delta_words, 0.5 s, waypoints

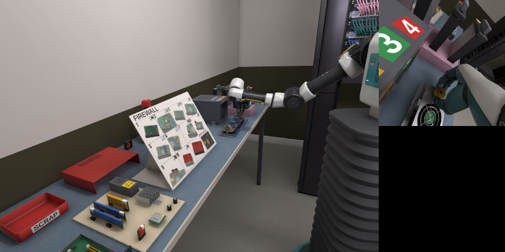R 299 427 1361, 0 100 0, 54 0 84, 19, tips 16 29 124, 23 63 125, 6 63 125, -10 40 63, -21 39 57. Base. Camera 479, -2 34 94, 100 6 0

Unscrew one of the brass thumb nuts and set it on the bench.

R right 1 away 1 ccw 63 close 14t500513496i499493498m500493498r500501495l500501496 B500500500
